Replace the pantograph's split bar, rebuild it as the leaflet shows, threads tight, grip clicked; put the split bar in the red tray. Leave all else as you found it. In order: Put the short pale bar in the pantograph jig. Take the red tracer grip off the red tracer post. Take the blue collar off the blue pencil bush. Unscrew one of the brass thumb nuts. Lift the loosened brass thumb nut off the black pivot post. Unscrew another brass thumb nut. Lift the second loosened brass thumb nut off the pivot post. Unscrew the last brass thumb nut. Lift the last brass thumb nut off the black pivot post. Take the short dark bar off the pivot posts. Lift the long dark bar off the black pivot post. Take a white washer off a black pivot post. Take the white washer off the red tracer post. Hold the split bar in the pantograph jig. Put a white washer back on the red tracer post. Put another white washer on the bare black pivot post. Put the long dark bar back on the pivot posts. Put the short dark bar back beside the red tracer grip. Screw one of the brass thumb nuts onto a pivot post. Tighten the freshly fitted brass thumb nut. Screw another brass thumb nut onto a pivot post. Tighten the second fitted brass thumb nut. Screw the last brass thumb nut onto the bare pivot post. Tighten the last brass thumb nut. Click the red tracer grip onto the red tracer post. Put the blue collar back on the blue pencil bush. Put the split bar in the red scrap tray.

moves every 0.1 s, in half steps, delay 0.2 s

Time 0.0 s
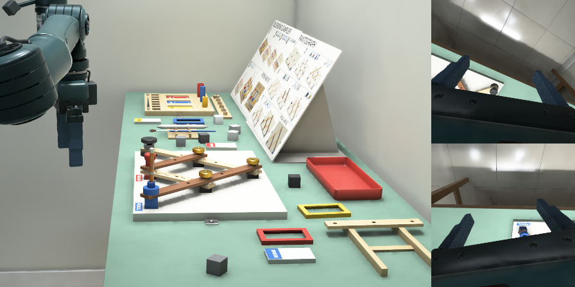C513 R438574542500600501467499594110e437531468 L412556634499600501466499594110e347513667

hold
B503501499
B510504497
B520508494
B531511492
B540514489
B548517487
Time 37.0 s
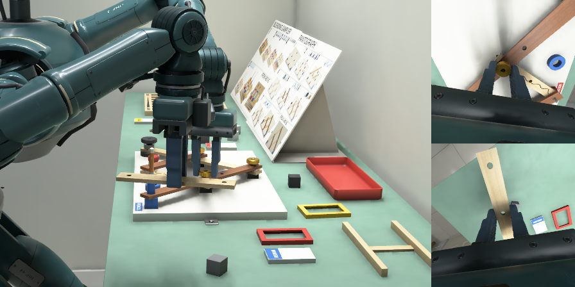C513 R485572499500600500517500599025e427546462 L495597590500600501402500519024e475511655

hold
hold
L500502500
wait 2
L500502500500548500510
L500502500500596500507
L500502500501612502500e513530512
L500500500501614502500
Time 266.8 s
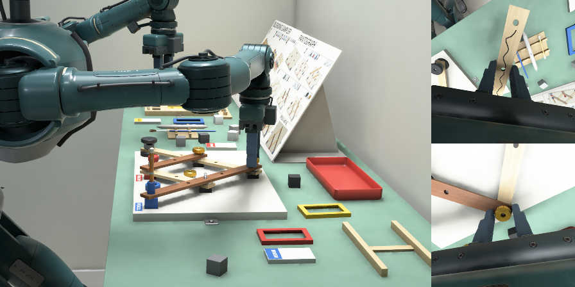C513 R520596614501600501509499600032e494543543 L467572704499600501556500583024e404547731

R500500500500382500500
R500500500500390500500
R501500502500430500500
R500500500
hold
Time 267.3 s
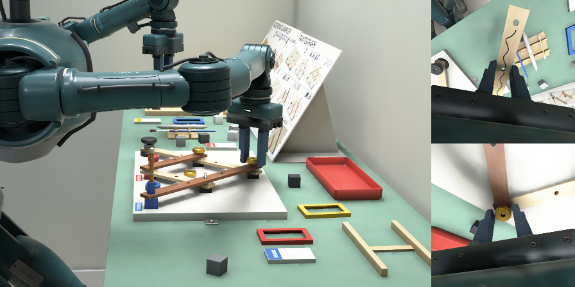C513 R520596614500600501419499559032e494544543 L467572704499600501556500583024e404547731

R500500500500500500500
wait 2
R500500500500550500488
R500500500500598500500
R500500500500614500500
R500500500500618500500
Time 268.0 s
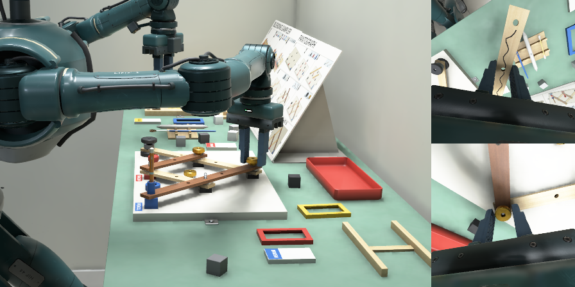C513 R520596614500600501425499567027e494544543 L467572704499600501556500583024e404547731

R500500500500618500500
R500500500500618500500
R500500500500618500500e500492503
R500500500500618500500
R500500500500620500500
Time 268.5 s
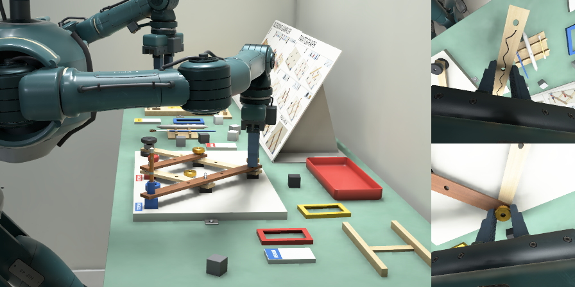C513 R520596614500600500525500597025e494544544 L467572704499600501556500583024e404547731

R500500500500618500500
R500500500500616500500
R500500500500618500500
R500500500500618500500
R501500502499616498500
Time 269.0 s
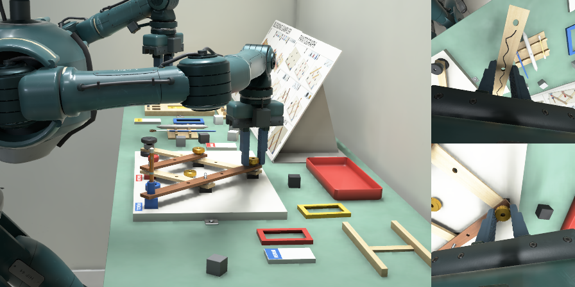C513 R520596614499600500598501522025e494542544 L467572704499600501556500583024e404547731

R501500502499618498500e498490501
R501500502502618499500
R500500500502616499500
R500500500500616500500
R500500500500616500500
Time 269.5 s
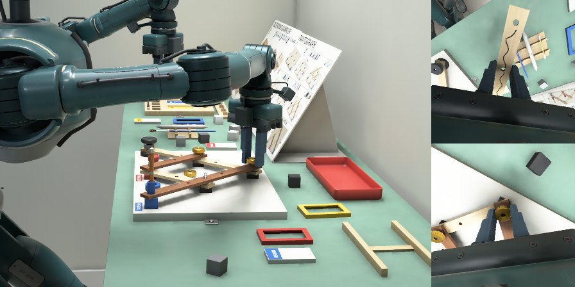C513 R520596614499600500563501423025e494540544 L467572704499600501556500583024e404547731

R501500502500618500500
R501500502500618500500e498484504
R500500500500618500500
R500500500500620500500
R500500500500620500500
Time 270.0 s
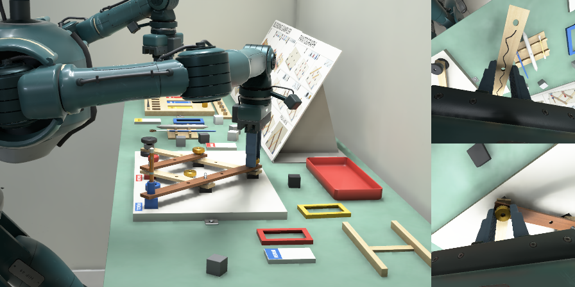C513 R520596614499600501461500408025e494538544 L467572704499600501556500583024e404547731

R500500500500616500500
R500500500500608500500
R500500500500568500500
R500500500500524500500
hold
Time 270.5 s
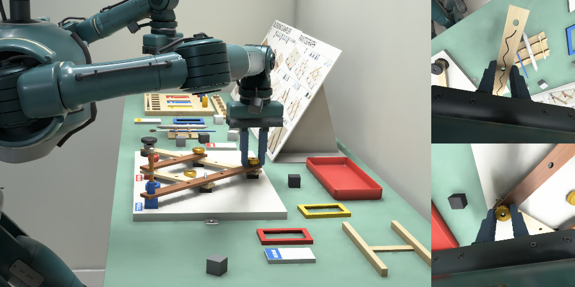C513 R520596614500600501400500492025e493535544 L467572704499600501556500583024e404547731

hold
R500500500500452500510
R500500500500402500507
R500500500500382500500
R502500499500382500500
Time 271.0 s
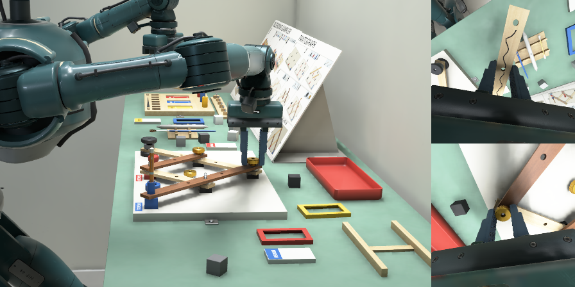C513 R520596614500600501401500489028e493535544 L467572704499600501556500583024e404547731

R500500500500382500500
R500500500500382500500
R500500500500382500500
R500500500500382500500
R500502500500382500500
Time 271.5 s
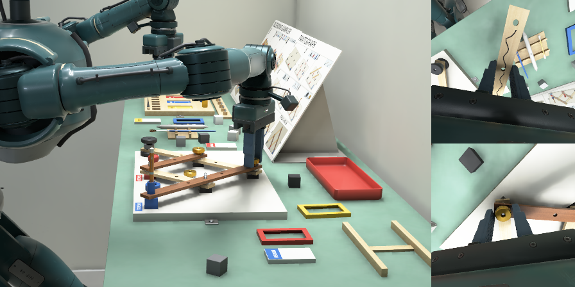C513 R520596614499600501465501406032e494538544 L467572704499600501556500583024e404547731

R500502500500380500500
R500500500500382500500
R500498500500382500500
R500500500500382500500
R500500500500382500500
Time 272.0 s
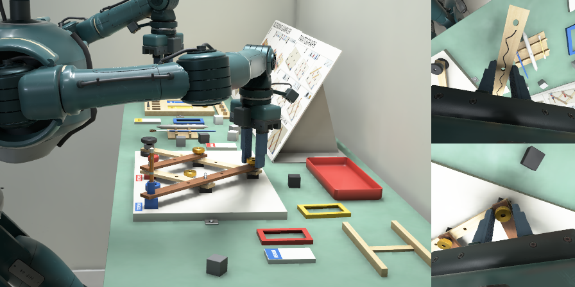C513 R520596614499600500568501427032e494541544 L467572704499600501556500583024e404547731

R500500500500384500500
R500500500500384500500
R500500500501380502500
R500500500501380502500
R500500500500382500500
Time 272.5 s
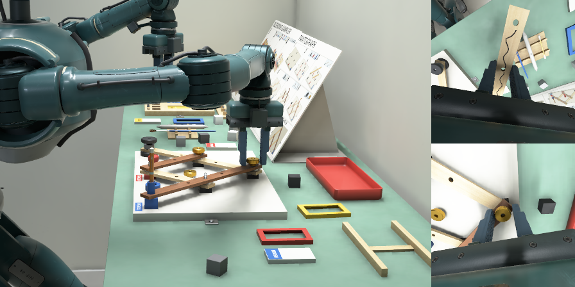C513 R520596614500600500596500528032e494542544 L467572704499600501556500583024e404547731

R500500500500390500500
R500500500500432500500
R500500500500476500500
hold
hold
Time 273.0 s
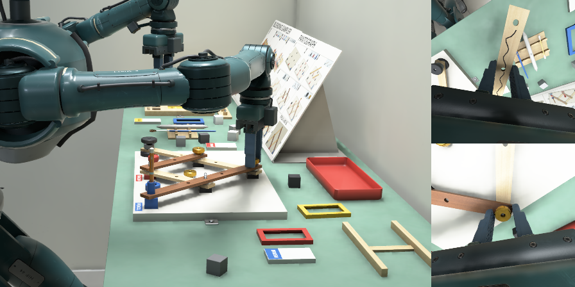C513 R520596614500600500532500595032e494543544 L467572704499600501556500583024e404547731

R500500500500548500468
R500500500500596500500
R500500500500614500500
R500502500500614500500
R500502500500614500500
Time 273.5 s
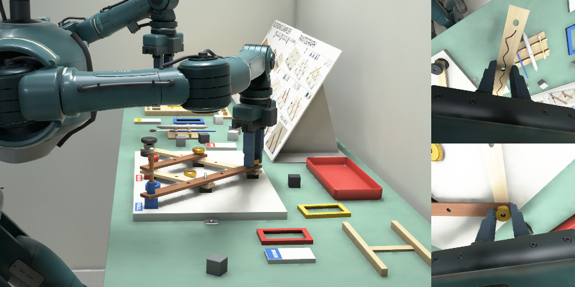C513 R520596614500600500561500579026e494543544 L467572704499600501556500583024e404547731

R500502500500614500500
R501502502500616500500e498488501
R500502503500616500500
R500502503499614498500
R500502500500610500500
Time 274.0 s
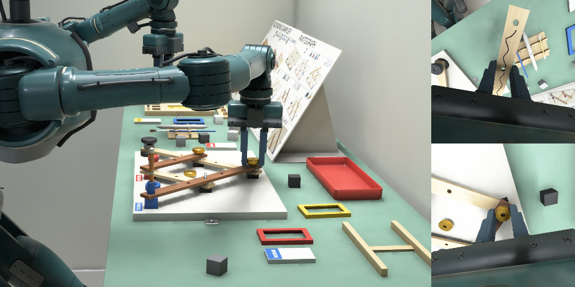C513 R520596614499600500599501484025e494541544 L467572704499600501556500583024e404547731

R500502500502596499500
R500502500500578500500
R501500502500568500500
R501500502500568500500
R501500502500568500500
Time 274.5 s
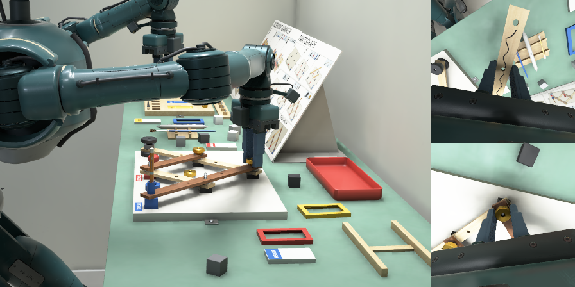C513 R520596614499600500546501411025e494540544 L467572704499600501556500583024e404547731

R500502500500568500500
R500500500502568499500
R500500500500566500500
R501500502500568500500
R501500502500568500500
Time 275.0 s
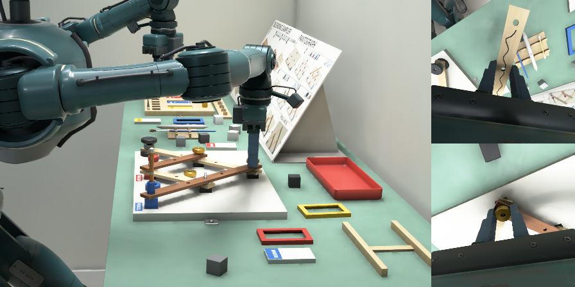C513 R520596614499600501484501401025e494539544 L467572704499600501556500583024e404547731

R500500500500568500500
R500500500500566500500
R500500500500566500500
R500500500500568500500
R500500500500568500500
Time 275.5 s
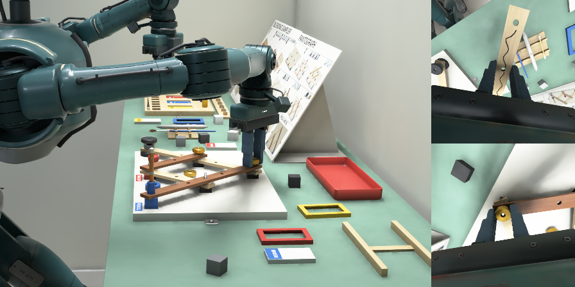C513 R520596614499600501429500430025e494538544 L467572704499600501556500583024e404547731

R500500500500566500500
R500500500500568500500
R500500500500564500500
R500500500500540500500
hold
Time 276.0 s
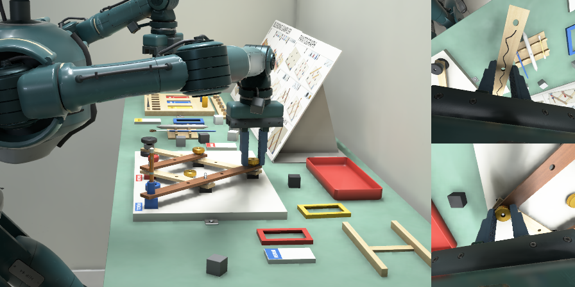C513 R520596614500600501401500486025e494536544 L467572704499600501556500583024e404547731

hold
hold
R500500500500452500510
R500500500500402500507
R500500500500386500500
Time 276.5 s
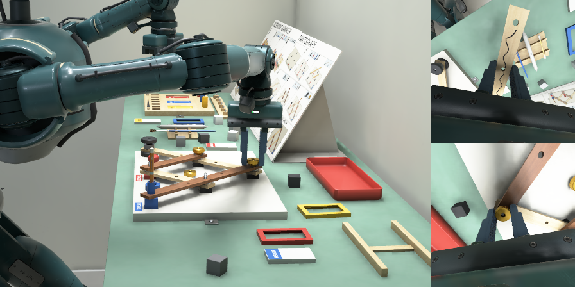C513 R520596614500600501400500503025e493536544 L467572704499600501556500583024e404547731

R500500500500384500500
R500502500500384500500
R500500500500384500500
R500500500500384500500
R498500501500382500500
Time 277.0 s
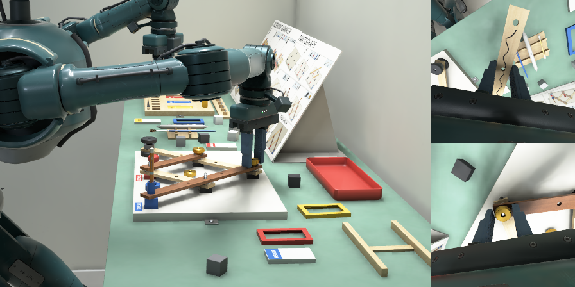C513 R520596614499600501444500417032e494539544 L467572704499600501556500583024e404547731

R500500500500384500500
R500500500500382500500
R500500500500384500500
R500500500500384500500
R500500500500384500500
